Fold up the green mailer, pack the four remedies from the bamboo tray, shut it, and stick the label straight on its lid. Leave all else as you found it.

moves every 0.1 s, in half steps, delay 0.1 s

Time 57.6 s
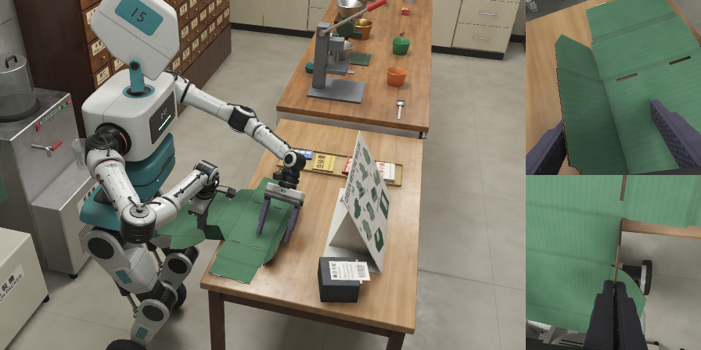C535 R458796599489597521466516407002e427727521 L517804595473578444412504547091e490746692

R515514504497502492500 L470532492499506491500
R520512500492502486500 L439534488497512492500
R529500496495502486500 L436536487499510496500
R541486492 L453538490
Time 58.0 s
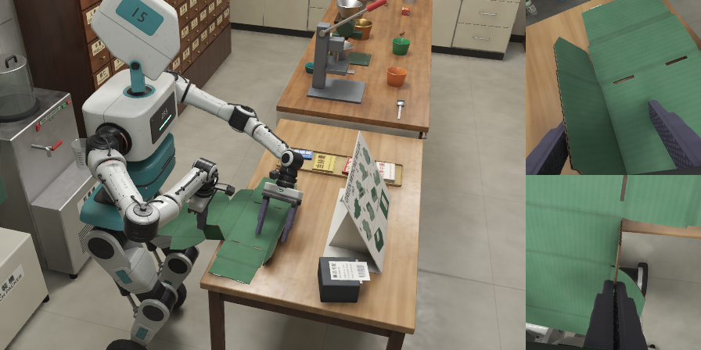C535 R458796599493599515466512407003e430726522 L512804594473578444415507551088e490747695

R547478490 L474536492
R555472487501502492500
R567472483
R573476481
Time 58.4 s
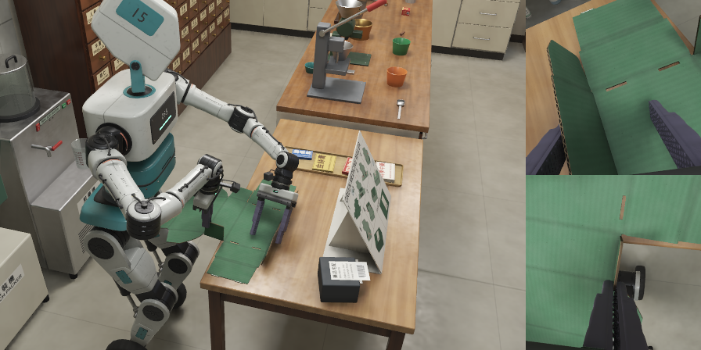C535 R464792597491598516466512407003e432724523 L511804594474579444415508552088e489747695

R573486478
R564496483
R566498482 L482532496
R567500480
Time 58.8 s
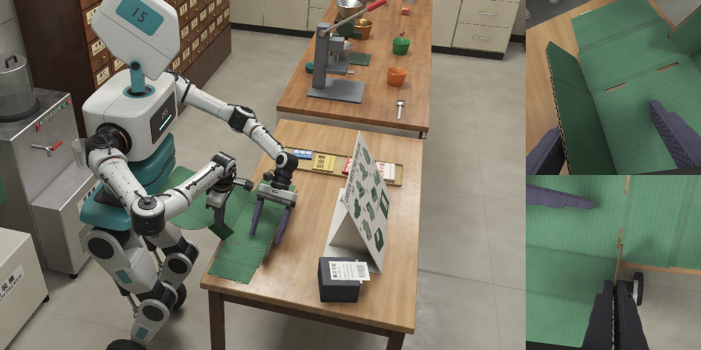C535 R474789594492598515465512407003e434723524 L510804594473579444415508552088e489747695

R566504482
R557502486e504496502 L485532496500500500500
R540500493e499494498 L486532498
R526496496e494496495
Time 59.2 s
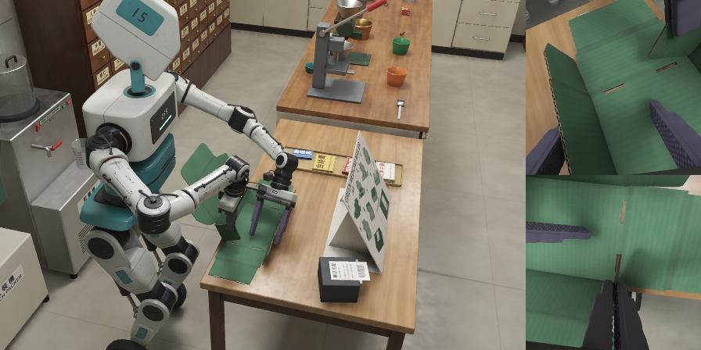C535 R483790591492598516466512407003e437723526 L510804593472578444415507552089e489747694

R522494499e494498495
Re498496497
hold
hold
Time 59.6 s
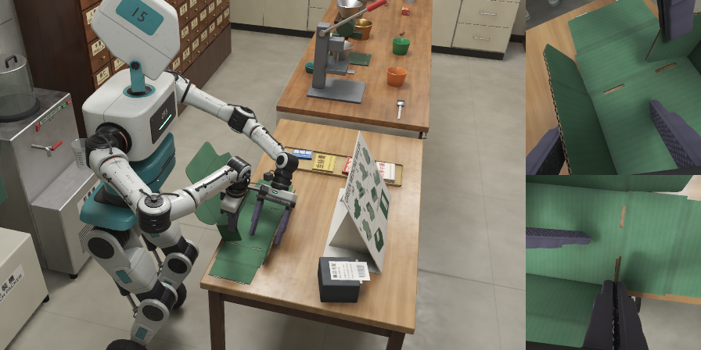C535 R484790591492599515466512407003e437723526 L510804593472578444415507552089e489748695

R450480519502500489500 L480532500500496497500
R390472536502496489500 L474532502500494497500
R400484533 L480532503
R465506516
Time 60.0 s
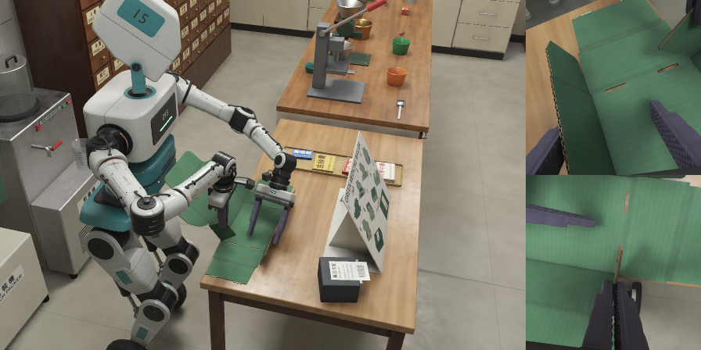C535 R472788594498599514468512406003e432722522 L508804593473578444414506551090e489749697

R522506499
R555506487e514498509
R573508481503500500500
R566510482 L491532501
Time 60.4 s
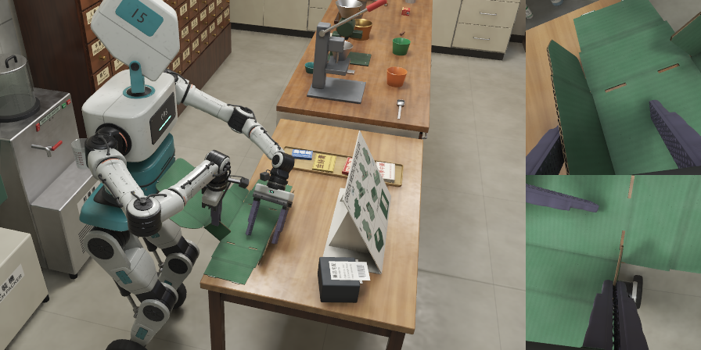C535 R474788593494599516468513406003e433722524 L508804594473578443414507550089e489748697

R554510483
R548508485 L493532500
R535504490
hold
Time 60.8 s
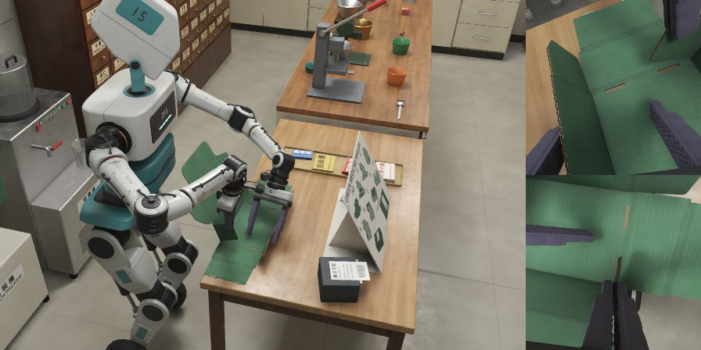C535 R482790591492598516468513406003e436723525 L508804593473578443414507550089e489748697

hold
hold
L504492529
L517454557
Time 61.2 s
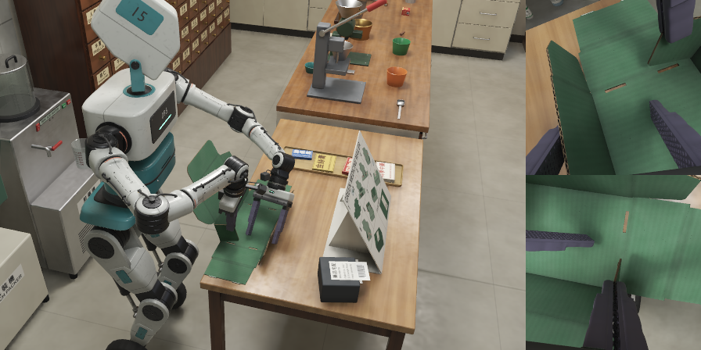C535 R483790591493598516468513406003e436723525 L507804594473578444414507550090e489748699

R507498502 L531418566
L531410569497500500488e514460564
L525422576492496506500e504472576
L519436587485494511477
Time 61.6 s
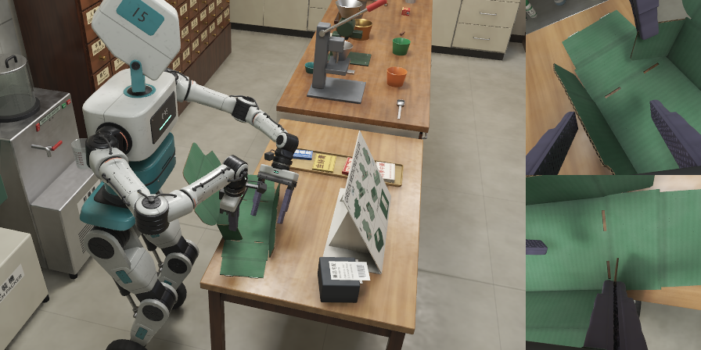C535 R485789590497599515468514406002e435723525 L513788609475578442413508549090e492742715

L510462602479494513500
L503486612479492513469
L498496616481492514500
L495496612481494514488e447508593
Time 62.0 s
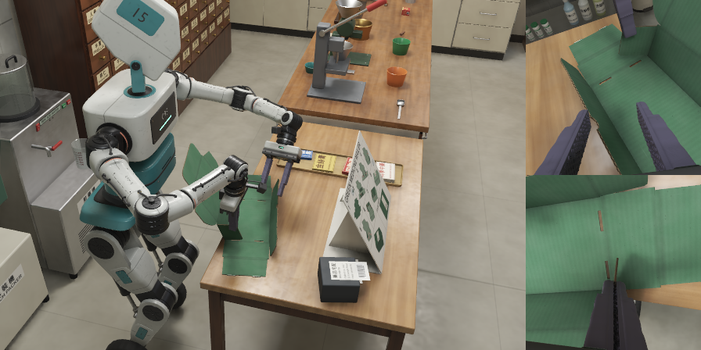C535 R485789590497599515468514406002e435723525 L515780633473566430410507542056e483745738

R499502498 L493498612481494514500e444502586
L486498609481492514496e437500580
R498502501 L457502593481492514500e427498580
L424508573482494513500e417488583
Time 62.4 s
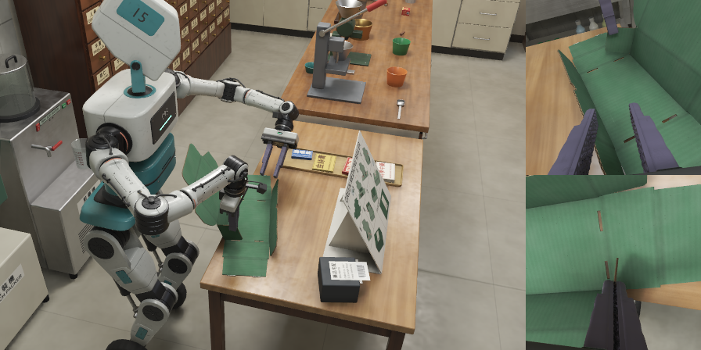C535 R485789590497599516468514406002e435723525 L513780654471554421407504536040e473745753

L404510555484494512500e413474578
L403512536486496508500e423464564
L433522490490500497500
L466532440493500488500
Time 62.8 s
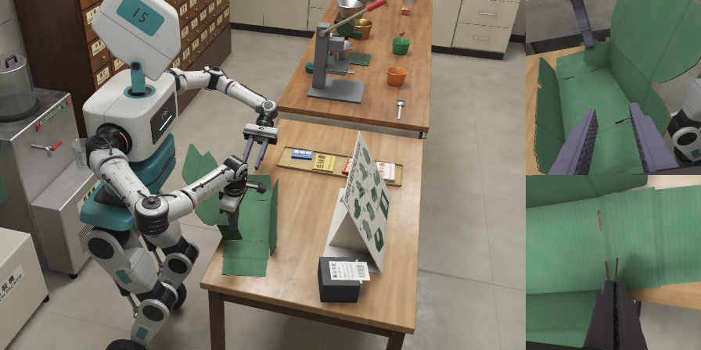C535 R485789590497599515468514406002e435723525 L492782667472541413405502531040e453739771

L481536417494500485500
L483538416495502484500
L485538419495500484500
L486534423495500484480
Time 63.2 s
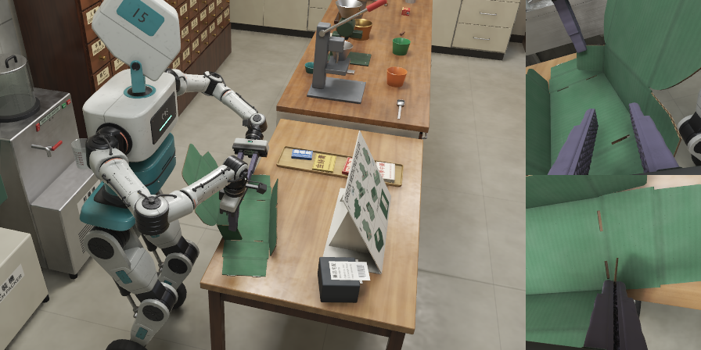C535 R485790590496599515468514406002e435723525 L488790649476540411406515532040e456750764

L489524444497500490500e514526475
L494514465499498496460
L498506484
L499502496500500500500
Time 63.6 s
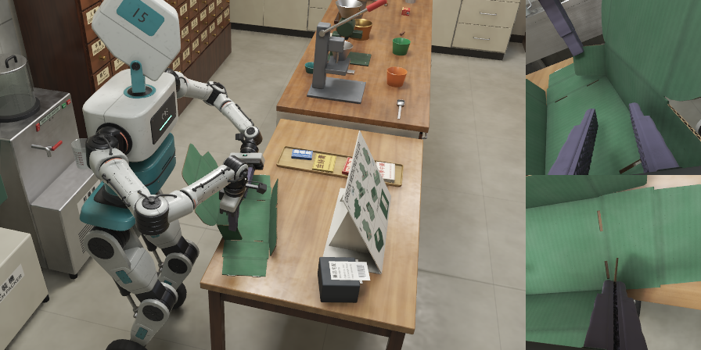C535 R485790590496599515468514406002e435723525 L486795639479540411407521531039e458754760

hold
hold
hold
R502498499 L501502502501500502500
R508486497 L507500500504500512500
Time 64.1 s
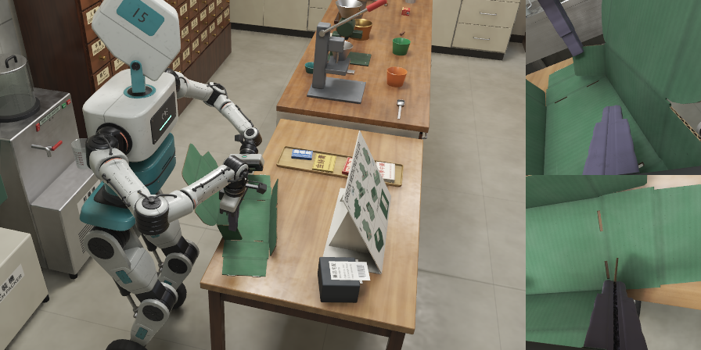C535 R485789590496599515468514406002e435723525 L486795638479540411407521531000e458754760

R519470491500504500500 L512498496507500522500
R542464472499524498500e503480500 L514500495509500526500
R566468454499544498510e503478500 L512504496509500523500
R582482453496552498500e515484511 L508504497505500514500
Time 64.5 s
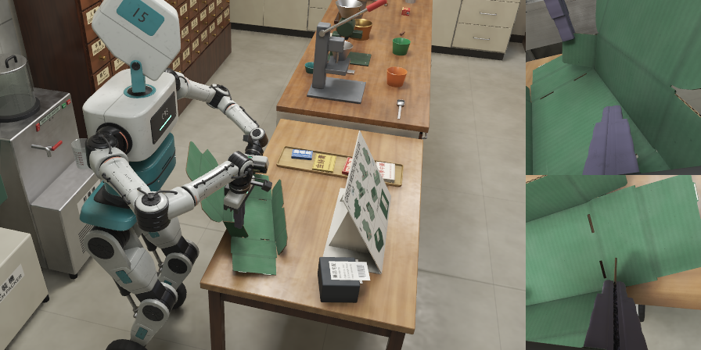C535 R494782584500599516453514413002e436719525 L489795637472541413405502531000e463755755

R592496460495554496532e533492525 L502504499
R598502465495556496500
R597504466495556496528
R594512466494554495500
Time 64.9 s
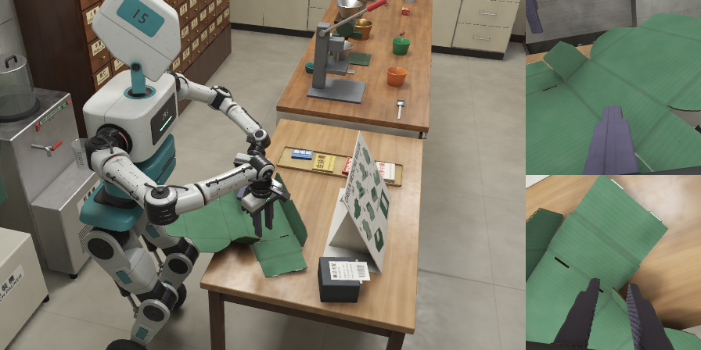C535 R515782576507599512421513440045e444718532 L489795637471541413405500531000e463756755

R585528470494554495500
R555560484495554496500
R524582495495550496500e509530516
R506558501496530495500e500518503
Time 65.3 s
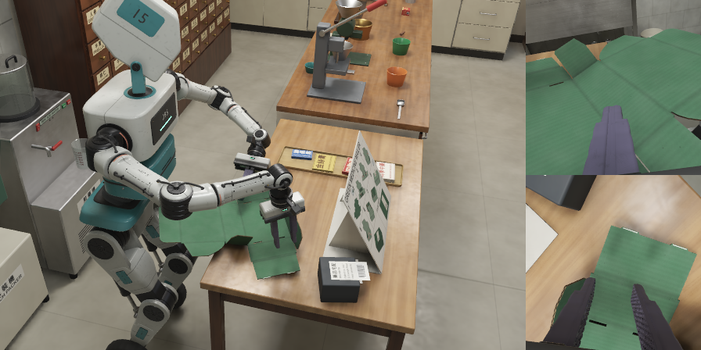C535 R527794572512599504404513475045e450723539 L489795637471541413405500531000e463756755

R501520502
R500502500499502498500 L500502500
hold
hold
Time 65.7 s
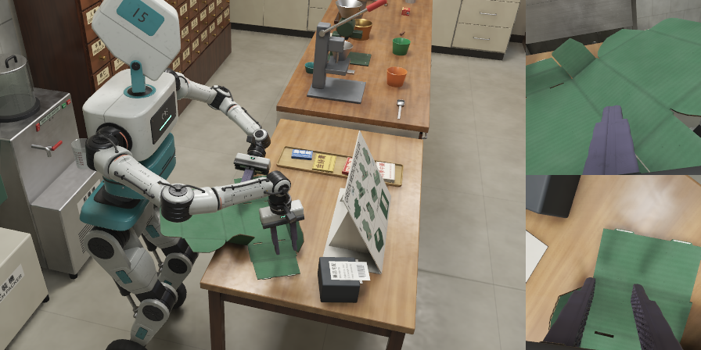C535 R527796572514599503403514480045e450723539 L489796637471541413405500531000e463755755

hold
hold
R498500501
hold
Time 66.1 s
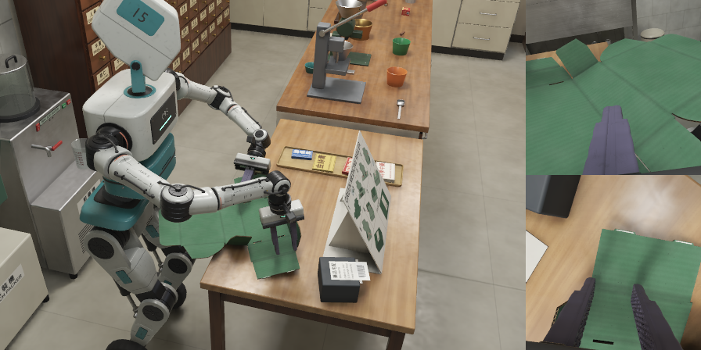C535 R527796572514599503403514480045e450723539 L489796637471541413405500531000e463756755

R498498501
hold
R500500500
hold
L505490486506494501511
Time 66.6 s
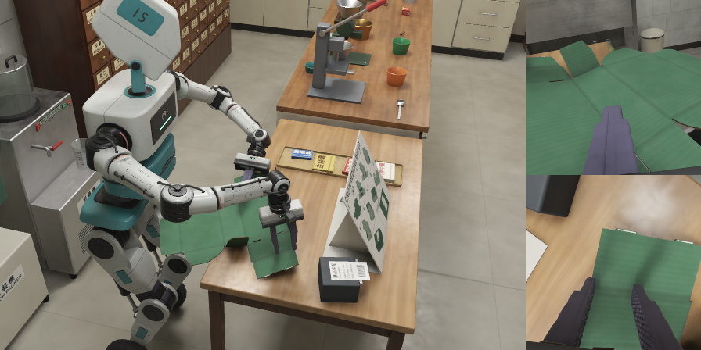C535 R527796572514599503403514480045e450723539 L489796637471541413405500531000e463756755

L509474461514484499500
L516474441520478497521
L525492432520476497500
L528506430520474500532
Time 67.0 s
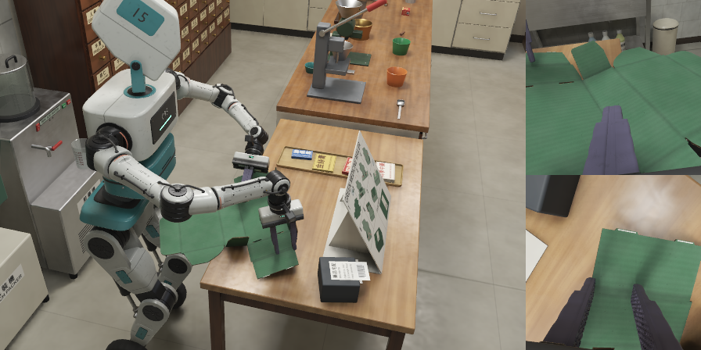C535 R527796572514599503403514480045e450723539 L491792630481549415402498521000e468752753

L528512430522474499500
L530512429520474497505
L531514430520474497500
L531514430522474499500
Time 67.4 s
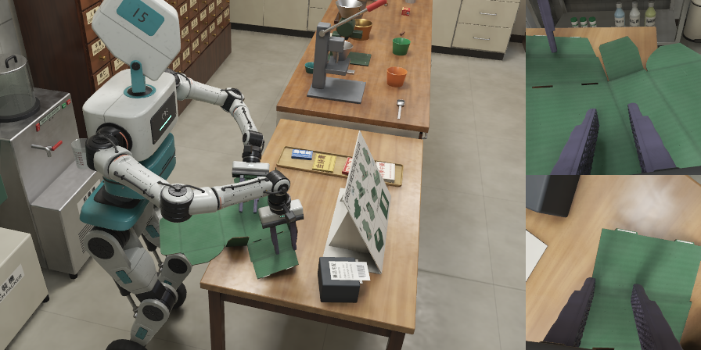C535 R527796572514599503403514480045e450723539 L498794612499563423400498500037e481752734

L531514430522474499500
L525520447516480498500
L512530476509490499500e506506464
R500484500 L500534497502496499500e497508492
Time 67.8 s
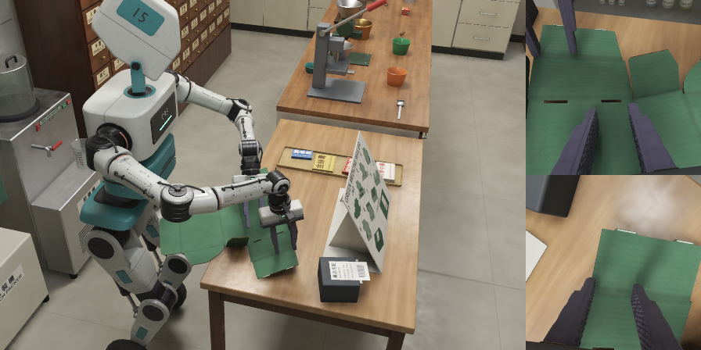C535 R527796572514599503403514480045e450723539 L504798598511573433401500484037e486753718

R500456500 L500528503
R500436500 L498526501
R500430500 L500522497
R500446500 L500516497
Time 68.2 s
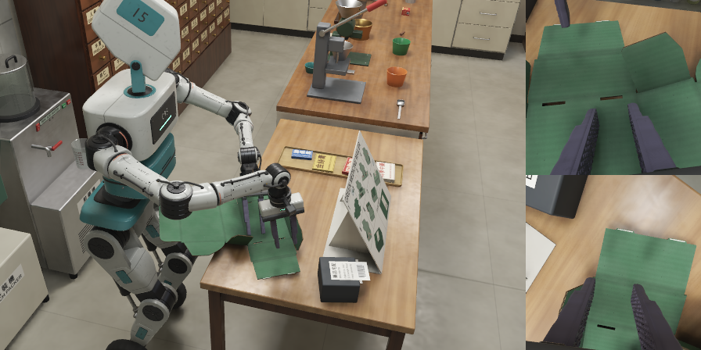C535 R527786572514599503403514480045e450718538 L503805598512573433401500483037e485755718

R500474500
hold
hold
hold
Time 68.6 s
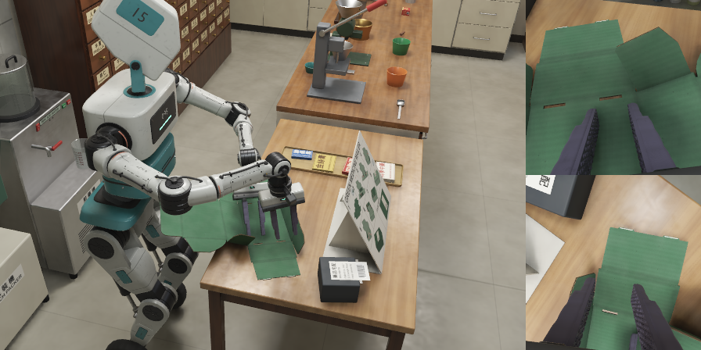C535 R527780572514599503403514480045e450717538 L504805598512572432401500483037e485755718

hold
R502502499
hold
R502502499
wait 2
R499504513501508504507 L506512501503508500500
R498506524500516507515 L513512501503516500500
R498506528499518508500 L512512503503518500500
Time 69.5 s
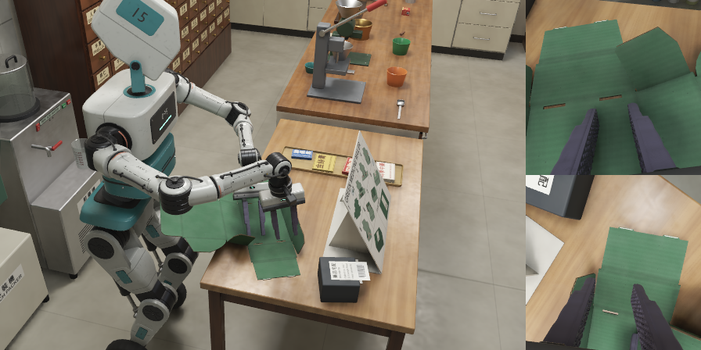C535 R527781574512599502402512484045e452717540 L504805598509573432401500487037e486754718

R497506527500520510522 L506512505503518500500
R498506528501520509500 L499512508503518500500
R498506528501520509508e520494527 L495512511503518500500
R498504528500520507500 L491512514503518500500
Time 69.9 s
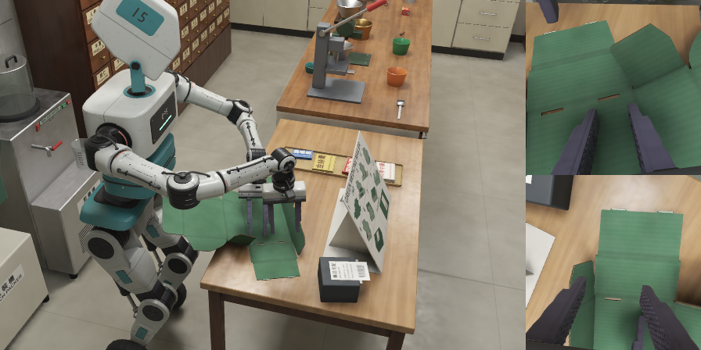C535 R526782580505600501400505499075e456717547 L505805598499572431400500501037e487752718

R497502530500518507507 L486512515503518500500
R496506528500518510500 L482512516504518499500
R497506527500520510508 L480512517504520499500
R498504528500520507500 L479512518506520501500
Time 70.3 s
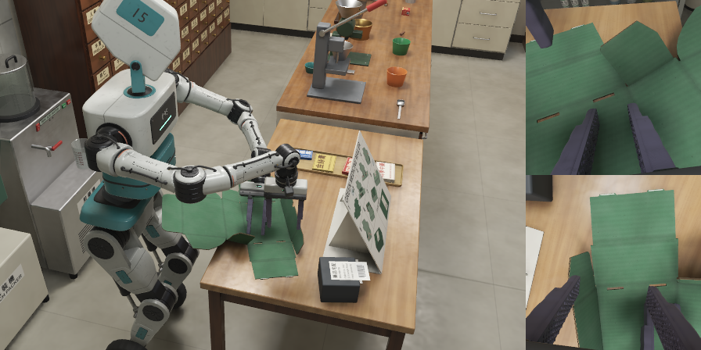C535 R525783587499600501401499514090e460717553 L502805600491572431401501514037e487752719

R496504525500518507500 L479510515504518502500
R496504515501510504500 L484510512503512500500
R499502506 L492510506503506500500
R500500500500500500500
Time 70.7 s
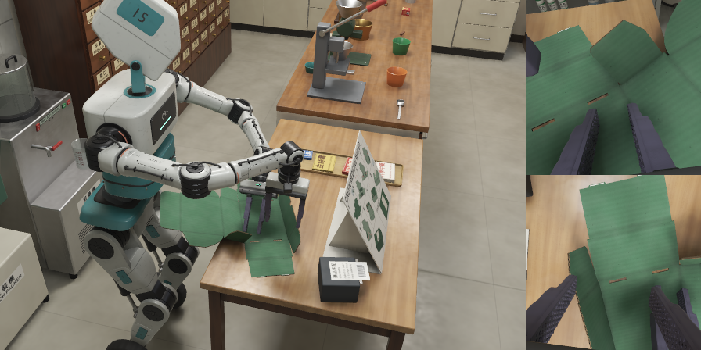C535 R525784591495600502403494524090e461717556 L499805602484572433403501524037e487752719

R502500499
hold
R504500505500496500490
R519502526503480500500
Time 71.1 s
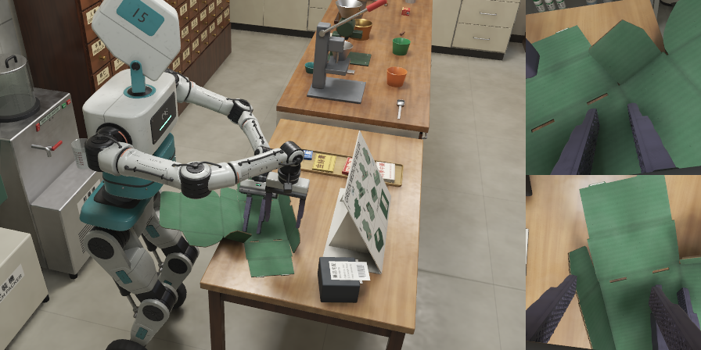C535 R525784591495600502403494524090e461717557 L499805602484573433403500524037e487752718

R534504550507462500480
R540504562509456499500
R539508556508458497500
R519534533506474498500
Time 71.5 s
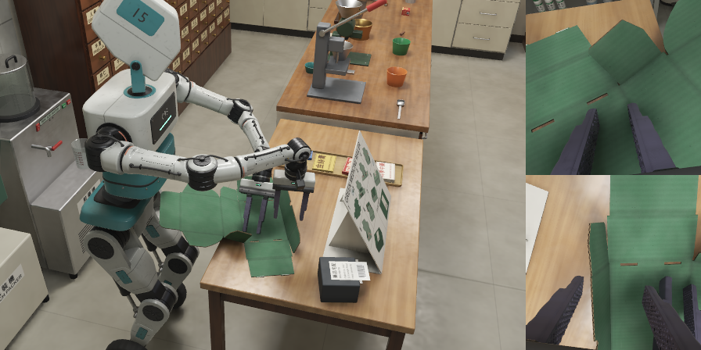C535 R532784602494600505400494496070e466718574 L499805602484573433403500524037e487752718

R501560509502490499480
R493570498
R489564498499500498470e494528482
R489538498e492514479
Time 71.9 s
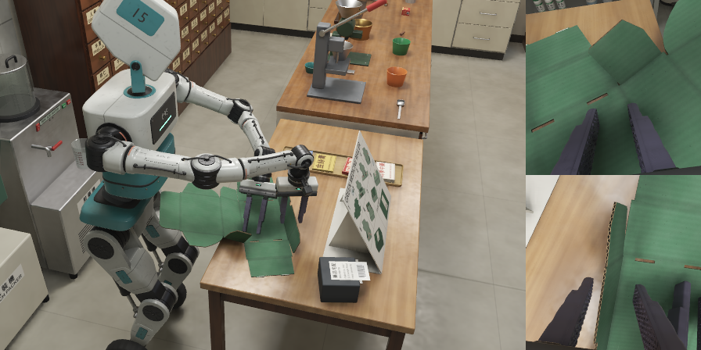C535 R532797604494600506401494488040e466725574 L499805602484573433403500524037e487752718

R487512499500500500471e495504479 L496510505
R492502499 Le501496502
R500500500502502499500
hold
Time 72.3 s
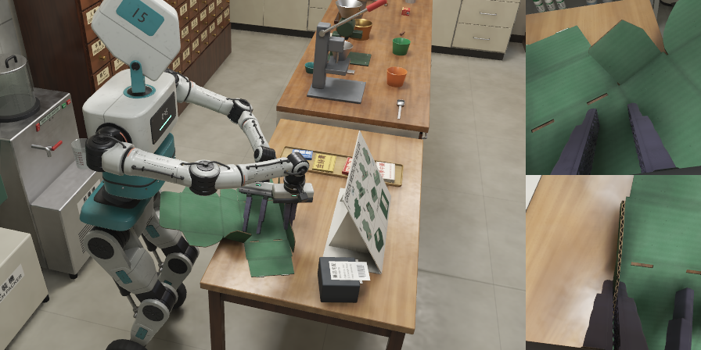C535 R530800604494600506401495488003e465725571 L499805602484573433403501524037e487751719

hold
hold
L498496501
R502500499 L503486500
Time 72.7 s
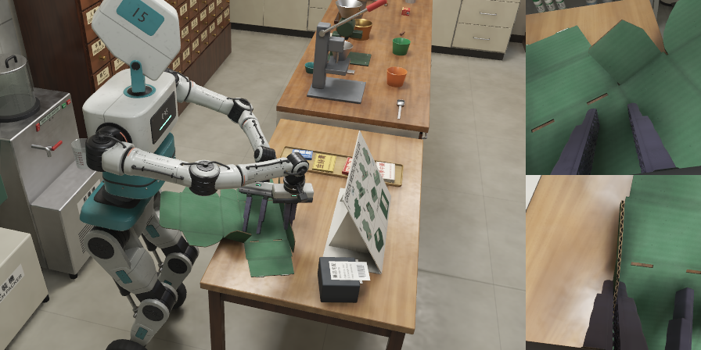C535 R530800604494600506401495489003e465725571 L499805603483573434403500524037e487751718

R512500493 L514484495
R523502491500502500500 L524492492
R525502489500506500500 L526498491
R521502487500510500500 L520500493
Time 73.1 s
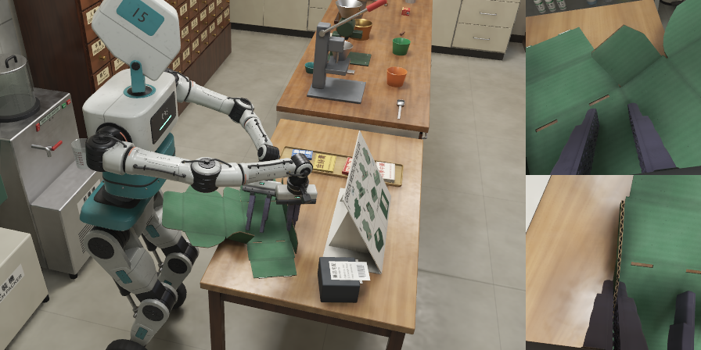C535 R533800602493600506401494491003e466725577 L503802601483573434403500525037e488749716

R511502485500514497500 L512500496
R501502484500516497500
R493500483502518499500 L496500501
R487502482501520502500 L491500504
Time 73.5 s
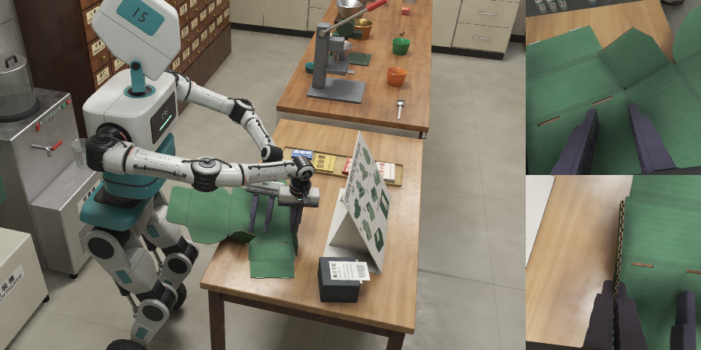C535 R535800599495600507400495501003e466725575 L505802601483573434403500525037e488749715

R482502486501520502500 L488502507
R479502488501520502500 L485502506
R477502489500518500500 L483502507
R477502492500516500500 L482500506
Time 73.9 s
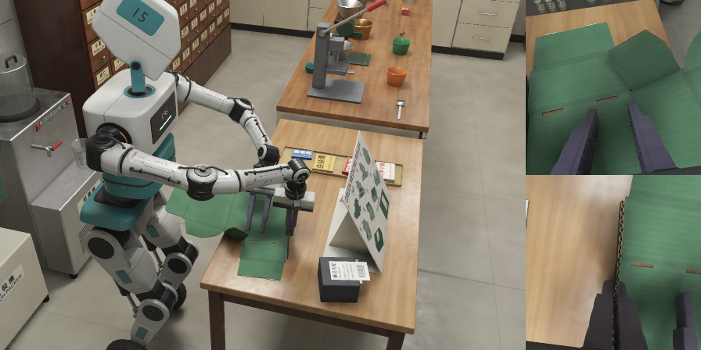C535 R530800596497600507402495519003e463726563 L501803602483573434403500525037e488750718

R479502495501510502500 L487500502
R486502498501506502500 L491502501
R493502500 L496508501
L500512500
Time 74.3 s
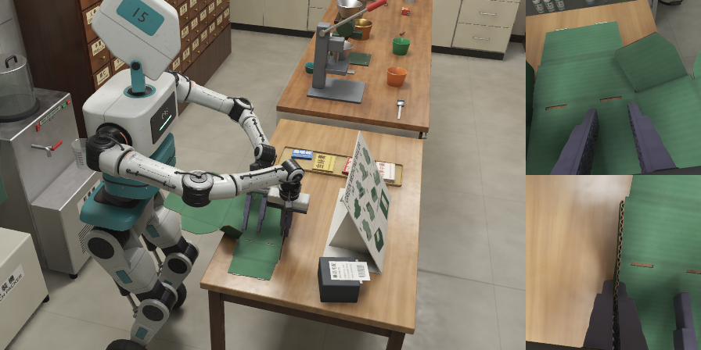C535 R527800595497600507403495524003e461726559 L499803603483573434403500525037e487750718

L500516497
L498518497
L498514497
hold
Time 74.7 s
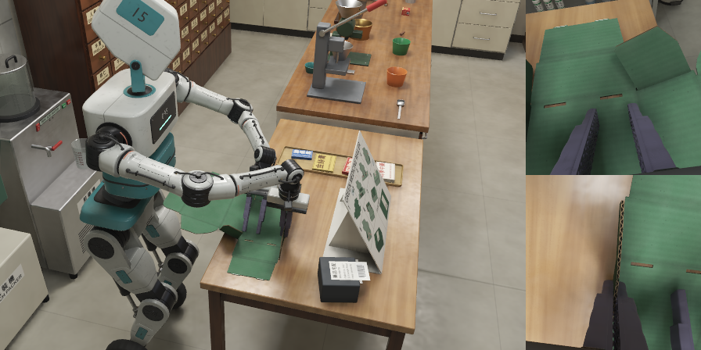C535 R527800595497600507403495524003e461726559 L499805602483573434403500525037e487751718

hold
R500502500501500502540 L498518497
R499498498500500500540 L496522495
R487478492494500502540 L496524495
R473456487489498505540e497468485
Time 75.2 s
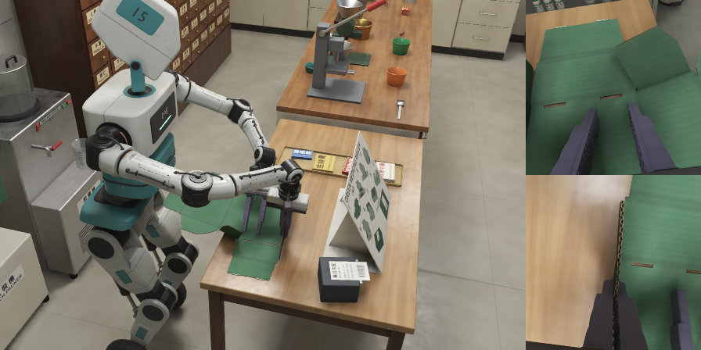C535 R525798595496600506403495524019e461726557 L499805602483573433403500525037e487752718

R461460484491498504540e490468470
R449478488495500504540 Le500502497
R443490500498500501540
R443498510501500502537
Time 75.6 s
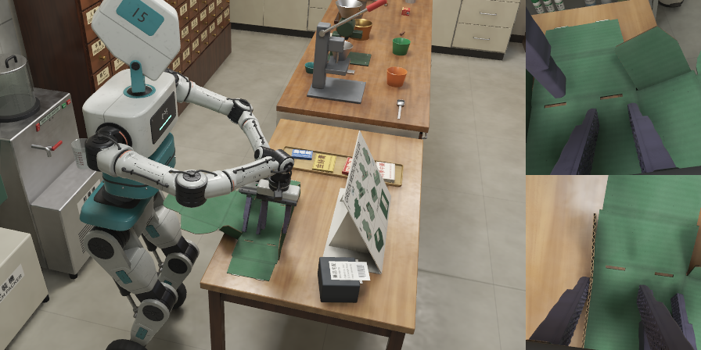C535 R515792593496600501403496524081e457721549 L499805602483572433403500525037e487751718

R445512513
R449524512
R457532509
R466536508
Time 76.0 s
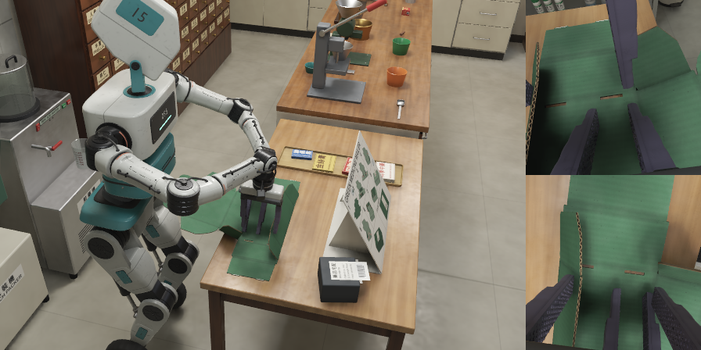C535 R504796596496600501403496524097e453723543 L499805602483572433403500525037e487751718

R476528505
R482524503
R485528503
R487532502
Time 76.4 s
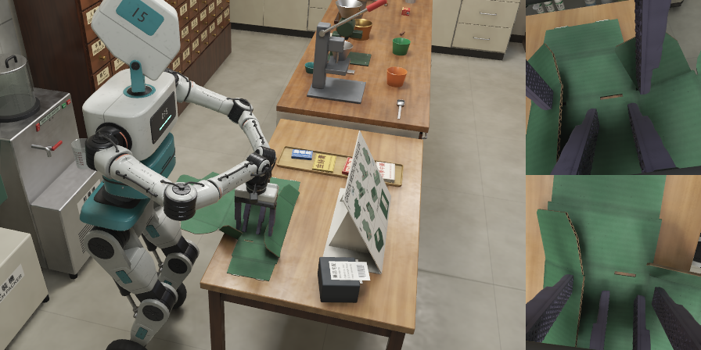C535 R502798596499600501403498524098e452725541 L499805602483572433403500525037e487751718

R488536501
R490540503 L497524500
hold
R491536501
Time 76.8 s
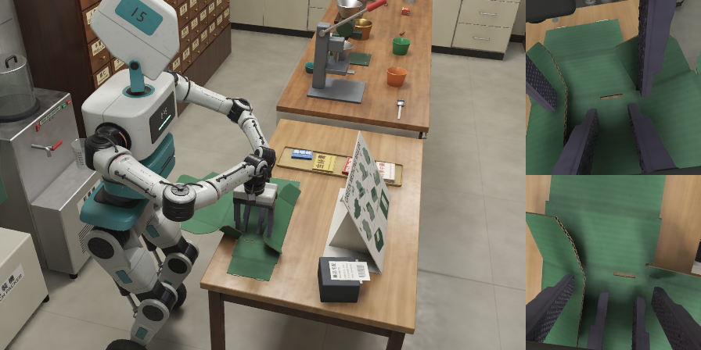C535 R501799597500600500403500524097e451726541 L499805602483572433403501525037e487751718

hold
hold
hold
hold
